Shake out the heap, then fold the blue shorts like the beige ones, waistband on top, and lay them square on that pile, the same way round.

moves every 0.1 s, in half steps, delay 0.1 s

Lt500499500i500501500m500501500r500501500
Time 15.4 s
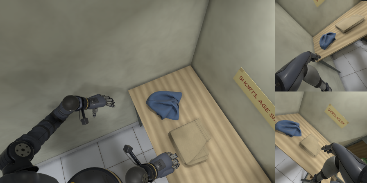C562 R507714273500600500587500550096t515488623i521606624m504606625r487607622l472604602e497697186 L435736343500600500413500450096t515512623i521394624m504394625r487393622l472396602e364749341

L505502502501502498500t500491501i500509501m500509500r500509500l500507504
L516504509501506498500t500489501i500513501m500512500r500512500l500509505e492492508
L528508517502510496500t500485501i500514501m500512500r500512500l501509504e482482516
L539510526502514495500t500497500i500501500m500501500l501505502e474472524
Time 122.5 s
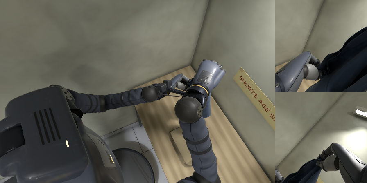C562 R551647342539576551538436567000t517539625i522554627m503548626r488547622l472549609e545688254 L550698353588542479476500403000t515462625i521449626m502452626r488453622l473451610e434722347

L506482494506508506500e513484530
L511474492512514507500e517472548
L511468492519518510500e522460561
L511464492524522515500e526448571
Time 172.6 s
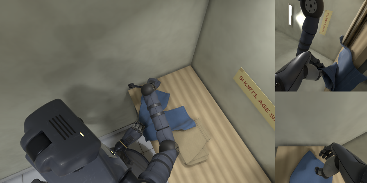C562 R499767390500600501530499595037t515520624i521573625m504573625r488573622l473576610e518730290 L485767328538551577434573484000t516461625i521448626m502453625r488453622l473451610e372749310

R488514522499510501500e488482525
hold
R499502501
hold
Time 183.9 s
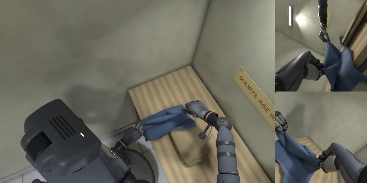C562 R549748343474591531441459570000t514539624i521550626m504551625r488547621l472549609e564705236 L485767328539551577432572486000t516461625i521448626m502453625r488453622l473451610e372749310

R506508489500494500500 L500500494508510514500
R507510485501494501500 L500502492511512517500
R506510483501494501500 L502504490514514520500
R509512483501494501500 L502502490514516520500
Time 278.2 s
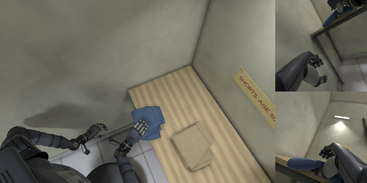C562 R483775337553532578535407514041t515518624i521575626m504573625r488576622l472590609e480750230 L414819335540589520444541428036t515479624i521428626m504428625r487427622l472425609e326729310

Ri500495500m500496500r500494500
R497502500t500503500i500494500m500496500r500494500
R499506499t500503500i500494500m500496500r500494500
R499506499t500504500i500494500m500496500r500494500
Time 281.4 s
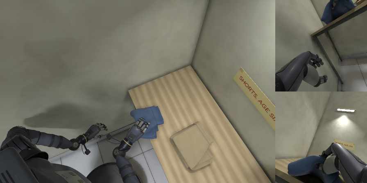C562 R485763337545544578547414521003t516532625i522550626m506550626r487549622l472588610e485751223 L414819335540589520444541428036t515479624i521428626m504428625r487427622l472425609e326729310

R523436501494496514500e526494486
R527434499495496513500e527492491
R530436499495496513500e526492495
R531440498494498511500e524494496
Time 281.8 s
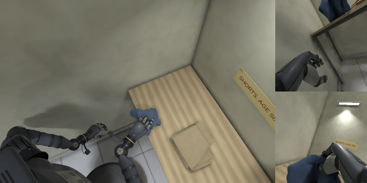C562 R490750337538552577555421526003t516532625i522550626m506550625r487548622l472588610e490750220 L414819335540589520444541428036t515479624i521428626m504428625r487427622l472425609e326729310

R533444497494498511500e526492498
R535452497494496511500
R537460495496496510500
R541468491497498508500
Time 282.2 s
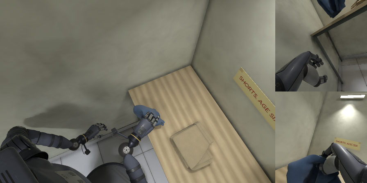C562 R497739337531558575561427531003t516532625i522550626m506550625r487548622l472588610e495748219 L414819335540589520444541428036t515479624i521428626m504428625r487427622l472425609e326729310

R544472488497498508500
R547472486497498506500
R551474481497496506500
R554476479497496506500e551474476
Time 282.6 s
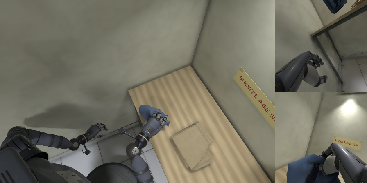C562 R506733334527561574564431534003t516532625i522550626m506550625r487548622l472588610e502745217 L414819335540589520444541428036t515479624i521428626m504428625r487427622l472425609e326729310

R559478477497498506500
R560480476497498506500
R561482475496498507500
R563484473497498506500
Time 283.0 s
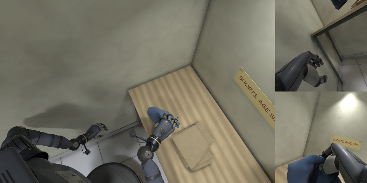C562 R518729329522564573566435537003t516532625i522550626m506550625r487548622l472588610e512740211 L414819335540589520444541428036t515479624i521428626m504428625r487427622l472425609e326729310

R563488473497496506500e546460461
R563490476497496506500e546456461
R561492477497498506500e539458466
R558496480497498506500
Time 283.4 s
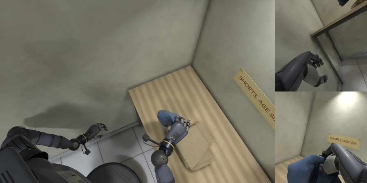C562 R532727324518567572568439540003t516532625i522550626m506550625r487548622l472588610e522732203 L414819335540589520444541428036t515479624i521428626m504428625r487427622l472425609e326729310

R558498483497498503500
R560498482497498503500
R560498482
R561498483499498501500
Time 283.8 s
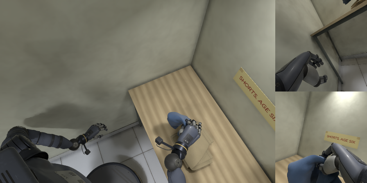C562 R544727320515569571569441543003t516532625i522550626m506550625r487548622l472588610e528724196 L414819335540589520444541428036t515479624i521428626m504428625r487427622l472425609e326729310

R560500484497498503500
R558500486498498504500
R558498486500498503500e520464483
R560498484499498501500
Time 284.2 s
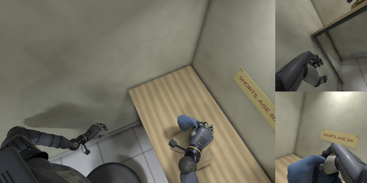C562 R557727317512570571569443544003t516532625i522550626m506550625r487548622l472588610e532718192 L414819335540589520444541428036t515479624i521428626m504428625r487427622l472425609e326729310

R563500484497498503500
R560502487
R553500489499498501500
R544500491499498501500
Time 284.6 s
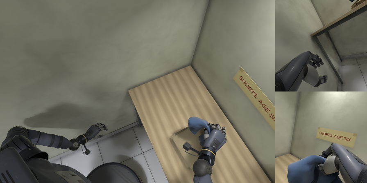C562 R570727314510571570569445546003t516532625i522550626m506550625r487548622l472588610e535710189 L414819335540589520444541428036t515479624i521428626m504428625r487427622l472425609e326729310

R534498492
R523500495
hold
R501500499
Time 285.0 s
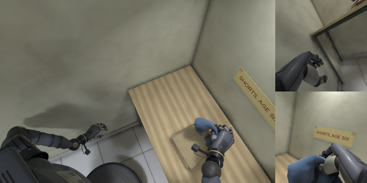C562 R576727313509571570569445547003t516532625i522550626m506550625r487548622l472588610e537707189 L414819335540589520444541428036t515479624i521428626m504428625r487427622l472425609e326729310

hold
hold
hold
hold
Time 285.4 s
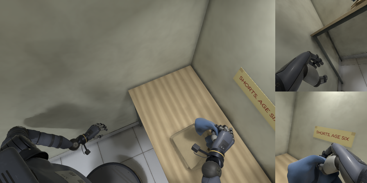C562 R576727312509571570569445547003t516532625i522550626m506550625r487548622l472588610e537707189 L414819335540589520444541428036t515479624i521428626m504428625r487427622l472425609e326729310

R499500501
hold
hold
hold
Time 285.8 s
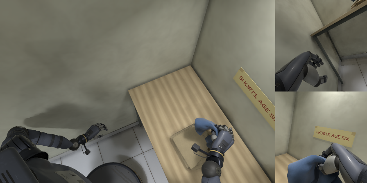C562 R576727313509571570569445547003t516532625i522550626m506550625r487548622l472588610e537707189 L414819335540589520444541428036t515479624i521428626m504428625r487427622l472425609e326729310

hold
hold
R500500500499498501500
hold
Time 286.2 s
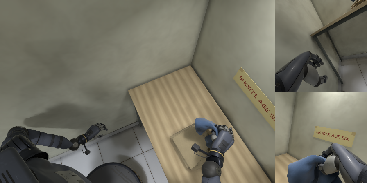C562 R576727313509571570569445547003t516532625i522550626m506550625r487548622l472588610e537707189 L414819335540589520444541428036t515479624i521428626m504428625r487427622l472425609e326729310

R500498500500500500500
hold
hold
hold
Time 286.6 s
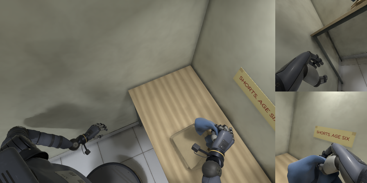C562 R576727313509571569569446547003t516532625i522550626m506550625r487548622l472588610e538707189 L414819335540589520444541428036t515479624i521428626m504428625r487427622l472425609e326729310

hold
hold
hold
hold
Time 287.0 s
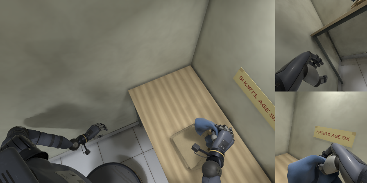C562 R576727313509571569569446547003t516532625i522550626m506550625r487548622l472588610e538707189 L414819335540589520444541428036t515479624i521428626m504428625r487427622l472425609e326729310

hold
Re489524503
Re477544505
Re473550509
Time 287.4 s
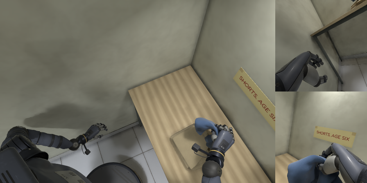C562 R576727313508571569569446547003t516532625i522550626m506550625r487548622l472588610e537708190 L414819335540589520444541428036t515479624i521428626m504428625r487427622l472425609e326729310

Re473550512
Re470552515
Re467552520
Re463554525
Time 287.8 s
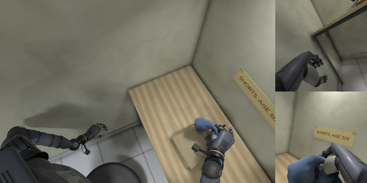C562 R576727313508571569569446547003t516532625i522550626m506550625r487548622l472588610e531719192 L414819335540589520444541428036t515479624i521428626m504428625r487427622l472425609e326729310

Re464548526
hold
hold
hold
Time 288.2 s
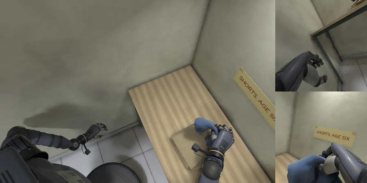C562 R576727313508571569569446547003t516532625i522550626m506550625r487548622l472588610e524728197 L414819335540589520444541428036t515479624i521428626m504428625r487427622l472425609e326729310

hold
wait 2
R499498499498500504500
R500498500497500508500
R501498501493502513500
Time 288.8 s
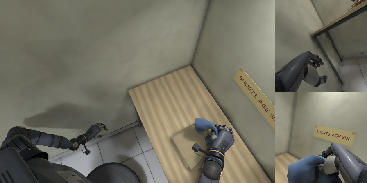C562 R576727313507572569570447548003t516532625i522550626m506550625r487548622l472588610e525728197 L414819335540589520444541428036t515479624i521428626m504428625r487427622l472425609e326729310

R501500501488502517500
R501500501488502520500
R503500500487504524500
R504500502485504525500
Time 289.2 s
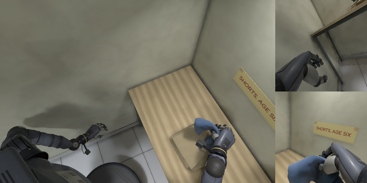C562 R576728313499577563577461550003t516532625i522550626m506550625r487548622l472588610e527725199 L414819335540589520444541428036t515479624i521428626m504428625r487427622l472425609e326729310

R504498502487504524500
R503500503487502524500
R503500503485502525500
R504500502485504525500
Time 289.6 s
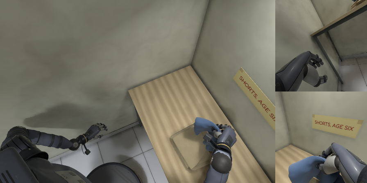C562 R577728313485582555584481551003t515532625i522550625m506550625r487548622l472588610e531722204 L414819335540589520444541428036t515479624i521428626m504428625r487427622l472425609e326729310

R504500502485504525500
R503500503485502522500
R503500503485502522500
R504500502485504525500
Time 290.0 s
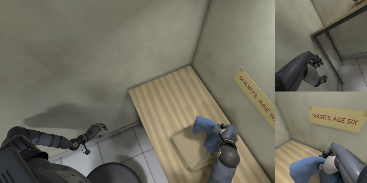C562 R577729313472584547587501550003t515532625i522550625m506550625r487548622l472588610e534718210 L414819335540589520444541428036t515479624i521428626m504428625r487427622l472425609e326729310

R504502502485504525500
R504502502487504524500
R504502502487504524500
R504500502485502525500
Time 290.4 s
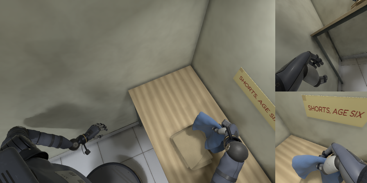C562 R577729313458582540586522546003t515532625i522550625m506550625r487548622l472588610e536714217 L414819335540589520444541428036t515479624i521428626m504428625r487427622l472425609e326729310

R503500503484502524500
R501500501487504521500
R501502501490504518500
R503502500491502514500
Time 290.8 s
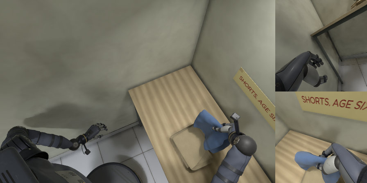C562 R577729314445577533582541541003t515532625i522549625m506550625r487548622l472588610e538709225 L414819335540589520444541428036t515479624i521428626m504428625r487427622l472425609e326729310

R503500500494500508500
R500500500497500506500
hold
hold
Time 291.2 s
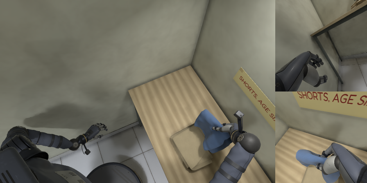C562 R577730314440574530579547539003t515532625i522549625m506550625r487548622l472588610e538706229 L414819335540589520444541428036t515479624i521428626m504428625r487427622l472425609e326729310

hold
hold
hold
R501498499
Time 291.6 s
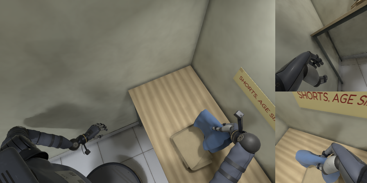C562 R577730314441575530579547539003t515532625i522549625m506550625r487548622l472588610e538706229 L414819335540589520444541428036t515479624i521428626m504428625r487427622l472425609e326729310

hold
hold
hold
hold
hold
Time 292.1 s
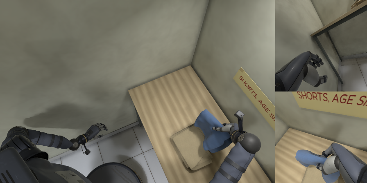C562 R578730313441575530579547539003t515532625i522549625m506550625r487548622l472588610e538706229 L414819335540589520444541428036t515479624i521428626m504428625r487427622l472425609e326729310

hold
hold
hold
hold
hold
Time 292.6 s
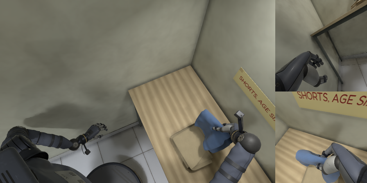C562 R578730313441575530579547539003t515532625i522549625m506550625r487548622l472588610e538706229 L414819335540589520444541428036t515479624i521428626m504428625r487427622l472425609e326729310

hold
hold
R503500500500500497500
R508500503503500494500
R513498505504498493500
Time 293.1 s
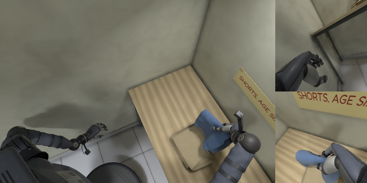C562 R578730314442575530580546539003t515532625i522549625m506550625r487548622l472588610e538706229 L414819335540589520444541428036t515479624i521428626m504428625r487427622l472425609e326729310

R517498506504498490500
R520498509506498486500
R522500512507498485500
R524500510509498483500
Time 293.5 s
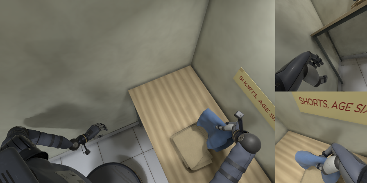C562 R582730315448579533583537542003t515532625i522549625m506550625r487548622l472588610e538706229 L414819335540589520444541428036t515479624i521428626m504428625r487427622l472425609e326729310

R524500510509498483500
R524502510507498485500
R522504512507498485500
R522506512509498483500
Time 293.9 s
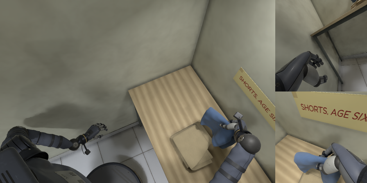C562 R588730318456582537585525545003t515532625i522550625m506550625r487548622l472588610e538706229 L414819335540589520444541428036t515479624i521428626m504428625r487427622l472425609e326729310

R524510510510498485500
R525516512510498485500
R525524512507498485500
R520530509507496485500
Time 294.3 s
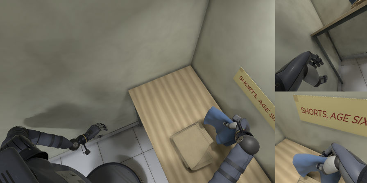C562 R593733321465584542587512548003t515532625i522550625m506550625r487548622l472588610e537708229 L414819335540589520444541428036t515479624i521428626m504428625r487427622l472425609e326729310

R513534507509496486500
R506536503506498489500
R503532500504500493500
R501526499
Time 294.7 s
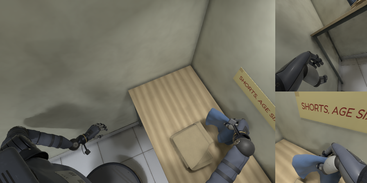C562 R596741322472585545586502551003t515532625i522550626m506550625r487548622l472588610e536711229 L414819335540589520444541428036t515479624i521428626m504428625r487427622l472425609e326729310

R500520500503502497500
R500512500
hold
hold
